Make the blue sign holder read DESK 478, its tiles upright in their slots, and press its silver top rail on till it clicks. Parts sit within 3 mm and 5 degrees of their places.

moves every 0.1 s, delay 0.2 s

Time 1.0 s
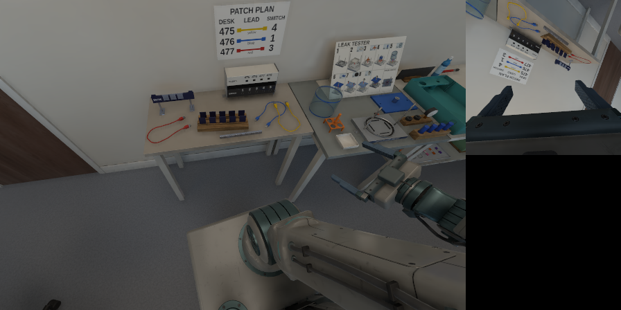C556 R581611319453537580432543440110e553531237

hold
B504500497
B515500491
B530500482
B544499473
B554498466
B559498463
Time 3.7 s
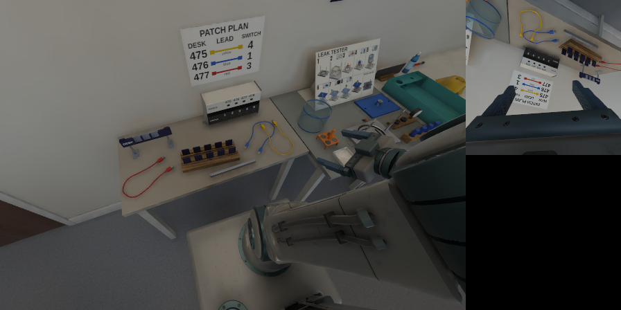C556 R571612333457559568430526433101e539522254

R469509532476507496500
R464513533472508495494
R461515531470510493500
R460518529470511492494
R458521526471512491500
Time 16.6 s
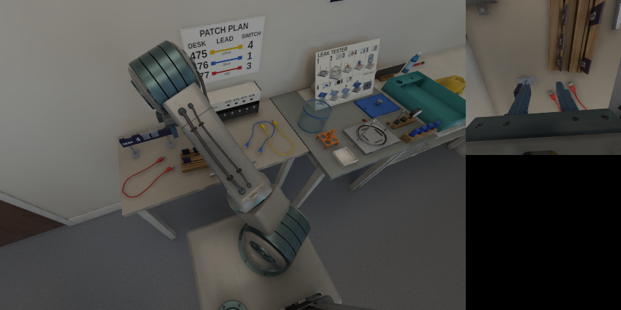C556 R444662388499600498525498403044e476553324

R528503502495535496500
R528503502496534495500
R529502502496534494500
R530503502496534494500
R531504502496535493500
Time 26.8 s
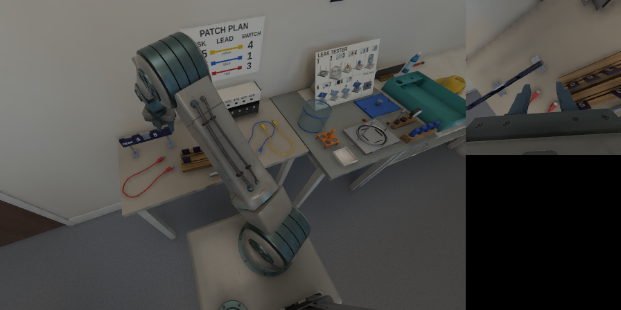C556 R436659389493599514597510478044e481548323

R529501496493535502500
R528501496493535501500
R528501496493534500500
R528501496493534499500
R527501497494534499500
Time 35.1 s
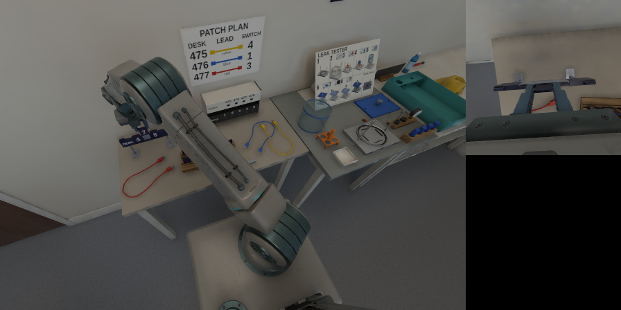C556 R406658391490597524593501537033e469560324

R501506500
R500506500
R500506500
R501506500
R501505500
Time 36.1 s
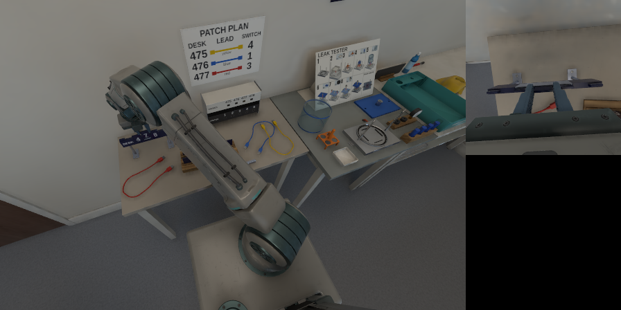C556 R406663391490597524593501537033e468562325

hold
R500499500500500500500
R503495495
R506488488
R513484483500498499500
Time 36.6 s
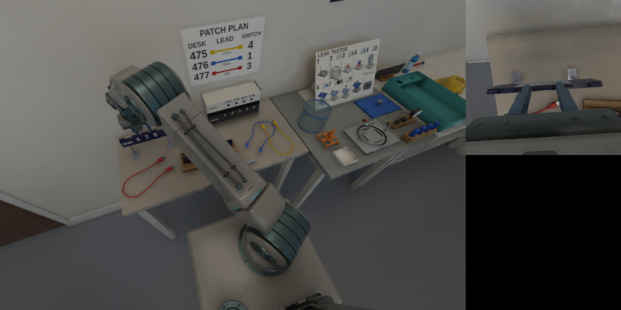C556 R407662390490597523593501537044e468561324

R521484481500496499500
R533490482499491497500
R543496485499486495497
R552502489499480494500
R557504489498476494500
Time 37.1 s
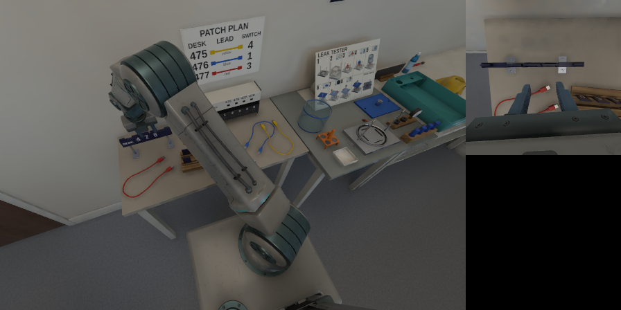C556 R420656381491597522587497549041e477548319

R560504488497474494500
R561504488497473493500
R561504487497471493500
R560504488497470494500
R560504488497470494500
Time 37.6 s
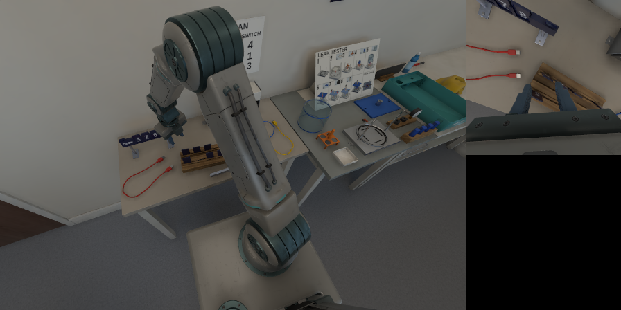C556 R452659374494599514553491584041e498538321

R560505488497470494497
R560505487496471495497
R561504488496472496500
R558504488497474497500
R553503489497477497500
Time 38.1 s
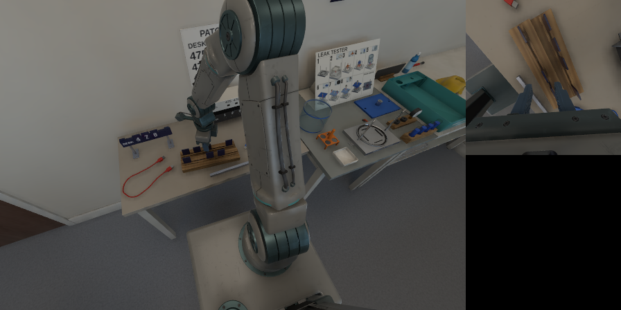C556 R485661368498600506501494600038e518532322

R546503491497481498500
R539503493497485499500
R530502494498489499500
R523501495499492499500
R514501497500495499500
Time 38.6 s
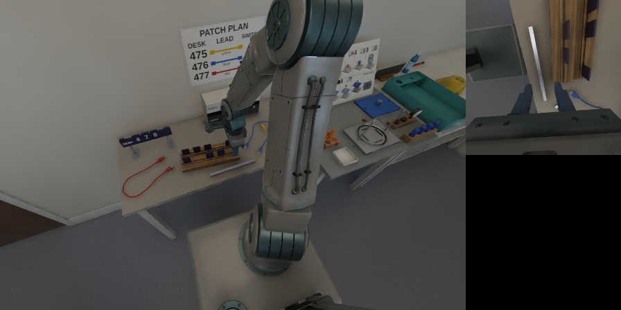C556 R508663363499600500468499595038e531531320

hold
hold
hold
hold
R496510499500500500497
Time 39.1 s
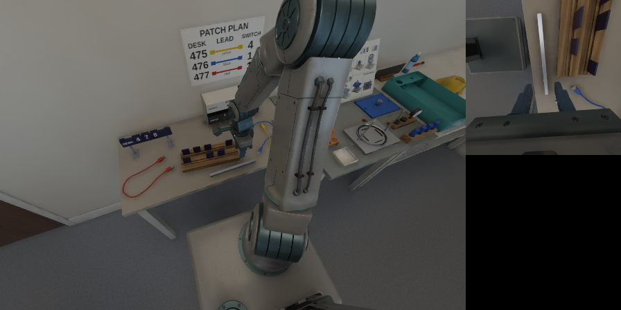C556 R511663362500600500464500593038e533530319

R491520498500500500494
R487530497
R486536496500500500497
R489537497
R493534498
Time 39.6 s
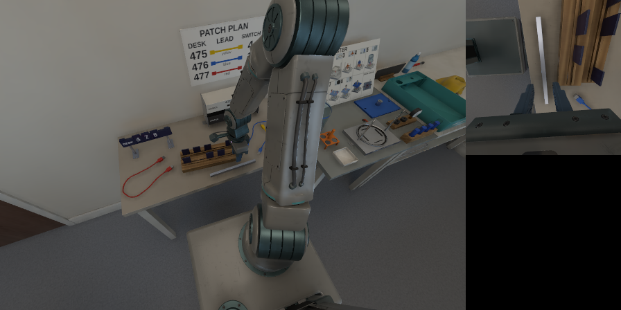C556 R507675361500600500464500593029e527537329

R497527499500500500500
R499519500
R500510500
hold
hold
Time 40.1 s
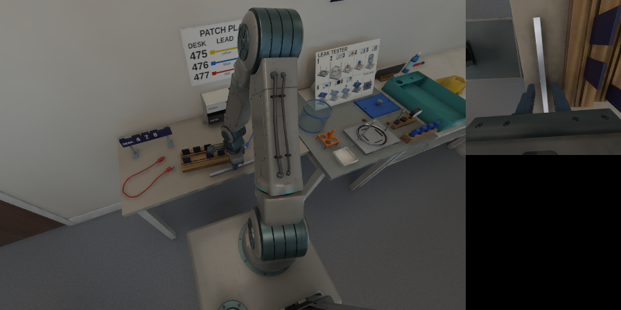C556 R505687361500600500464500593029e520545339

hold
R500507500500500500495
R500514500
R499515500
R500511500
R500506500
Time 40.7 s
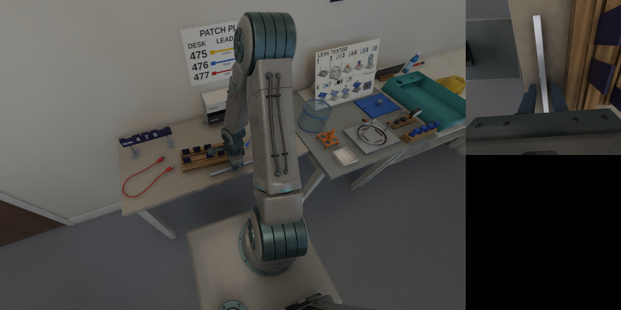C556 R505691360500600500464500593024e517548342

hold
hold
R500499500500500500476
hold
hold
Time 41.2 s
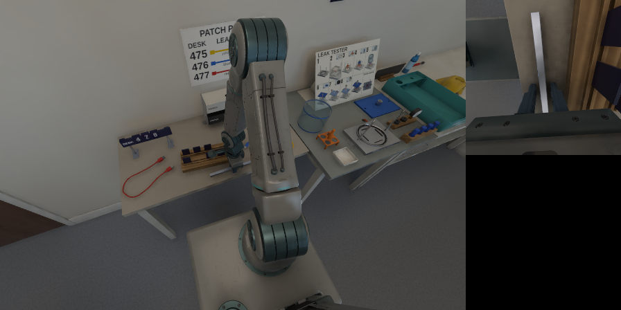C556 R505694361500600500464500593022e516549343

hold
R500498500
R500490500
R501481500
R500470499
R499462500
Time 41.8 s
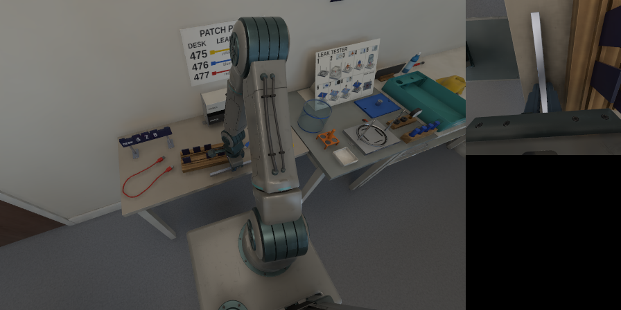C556 R505691361500600500464500593010e519546340

R496456501
R492453502e513474465
R483455504
R473460507
R464470510
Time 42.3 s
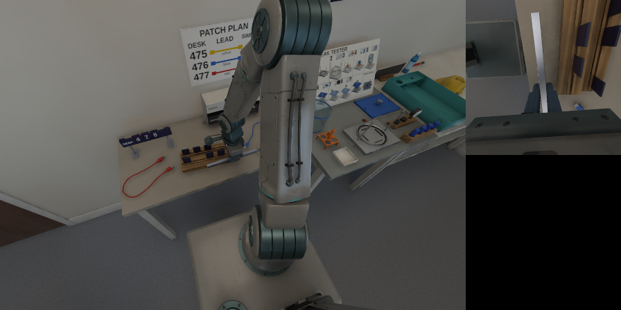C556 R502669361500600500464500593010e526533323

R457479511
R452489512
R450496513
R450499514
R450500514
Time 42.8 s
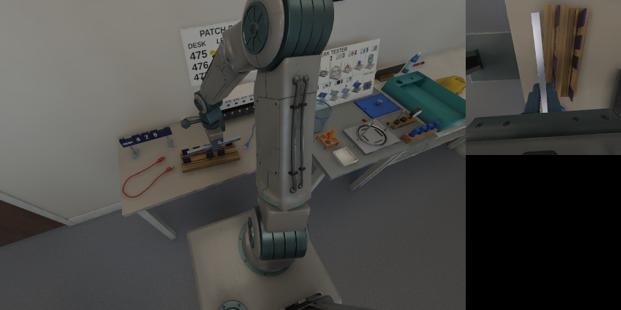C556 R481657367500600500464500593010e518533324

R450500513
R450500513
R450500513
R450500513
R450500513
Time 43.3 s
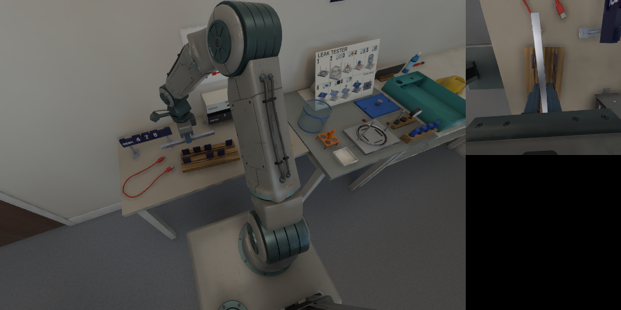C556 R454657374501600500464500593010e504543332

R450500513
R450500513
R451500513
R455501512
R460502511
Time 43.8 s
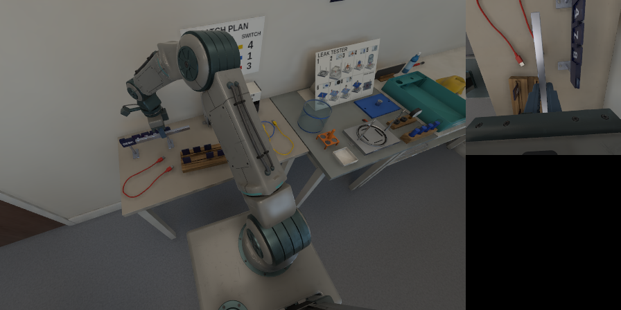C556 R426657381501600500464500593010e488557338

R468504509
R475507507
R486510504
R494511502
R499506500
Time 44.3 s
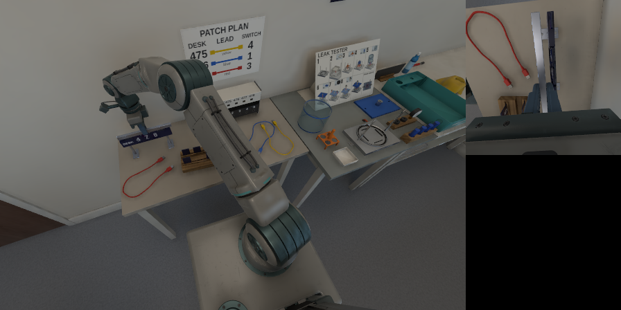C556 R408659386500600500464500593010e477570341

hold
hold
hold
R500500500
R499500501
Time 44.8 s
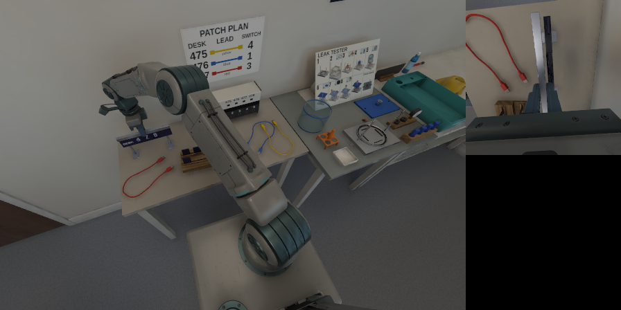C556 R408661386500600500464500593010e476571341

R498500503
R498501504
R497501505
R497500505
R498501505
R499502504
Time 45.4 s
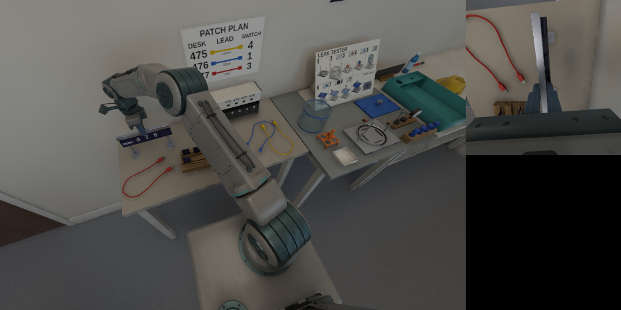C556 R406662388500600500464500593010e475574342

R499503503
R499504501
R500505500
R501506500
R501506500
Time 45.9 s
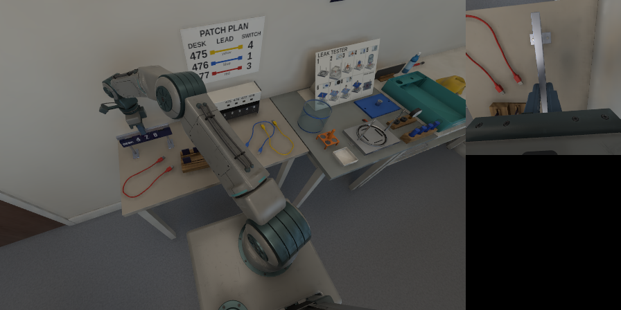C556 R406664390500600500464500593010e474576342

R500505500
R500505500
R500505500
R501507500
R501510500
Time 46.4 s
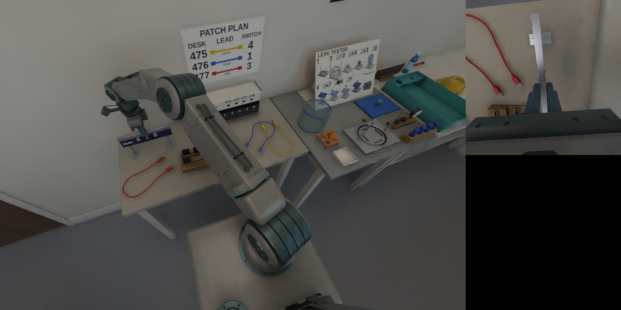C556 R406666390500600500464500593010e474577343

R500511500
R500500500
hold
hold
hold
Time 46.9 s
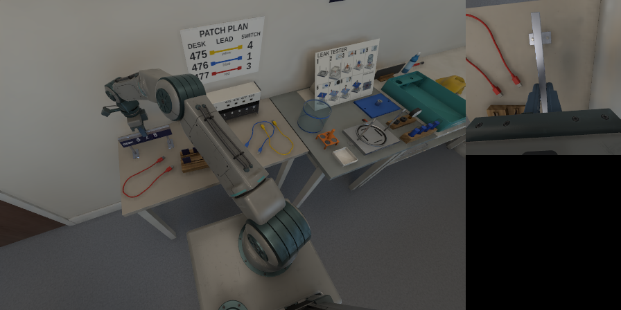C556 R406666390500600500464500593010e474577343

hold
hold
R500499499
R500497499
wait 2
R500499499500499500524
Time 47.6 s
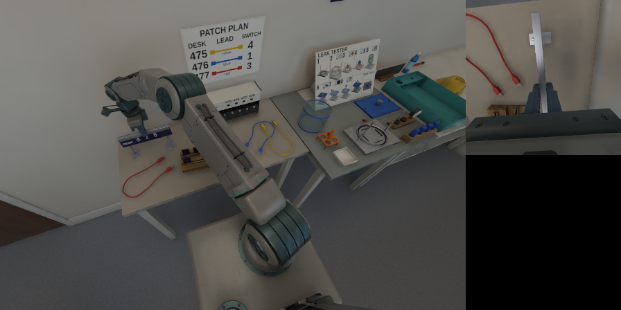C556 R406666389500600500464500593010e474577342

R500498499
R501492499
R501484499500500500507
R502478496505501502500
R503476492511501504514
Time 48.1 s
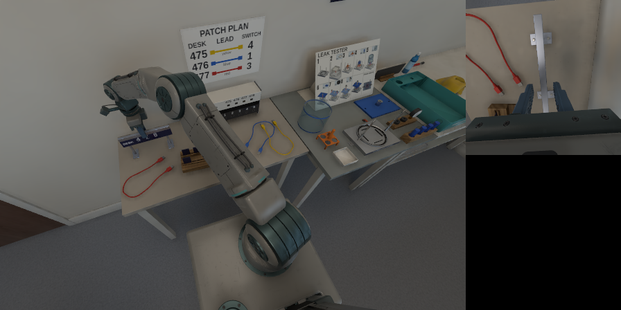C556 R406663389500600500463500593041e475575342

R505478487517500506500
R508483484521500508512
R508488482522500508500
R507491482520500508508
R506493483517500507500
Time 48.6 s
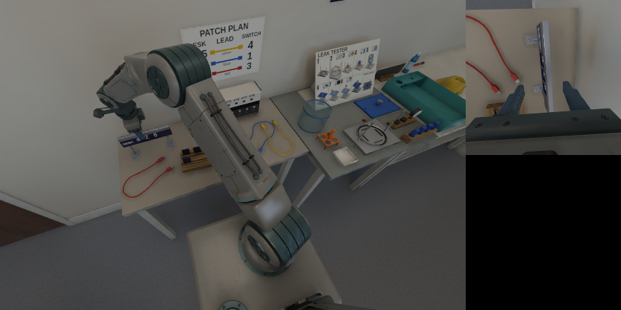C556 R409653382488594531466467588067e479551325

R506494485515500506505
R506495486512500504500
R504496488509500503500
R503497494
hold
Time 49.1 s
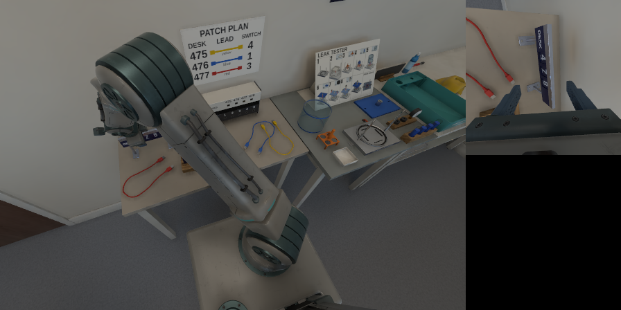C556 R412650374479582554470442576080e475542303

R501500501
hold
hold
hold
hold
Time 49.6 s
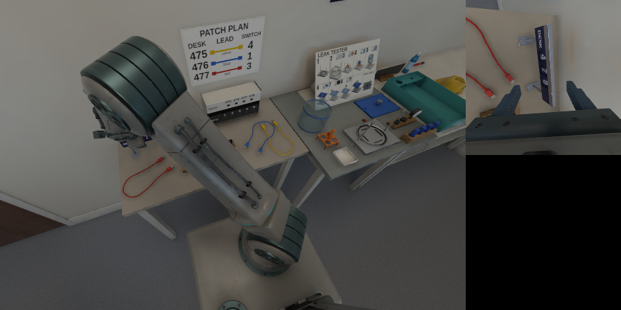C556 R412649374479581554470442576080e474541301

hold
hold
hold
hold
hold
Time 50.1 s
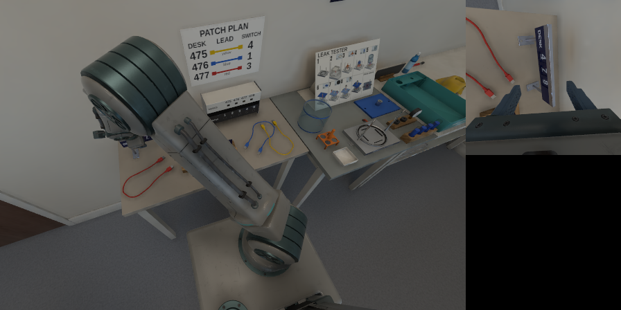C556 R412649374479581554470442576080e474541301

hold
hold
hold
hold
hold
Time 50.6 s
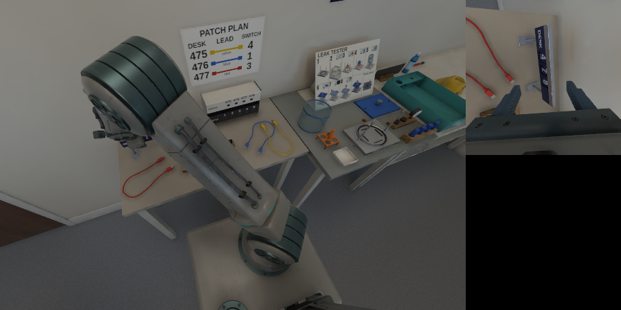C556 R412649374479581554470442576080e474541301

done
